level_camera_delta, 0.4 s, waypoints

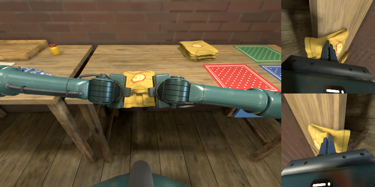R 58 345 398, -15 65 75, 11 76 -64, 4. L -65 344 396, 16 65 74, 10 -76 64, 4. Base. Head 0 42. Camera 1202, 0 67 74, 100 0 0

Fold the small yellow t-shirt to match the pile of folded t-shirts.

R501500523500500501498 L501499524500500500499 B476501501 E500501
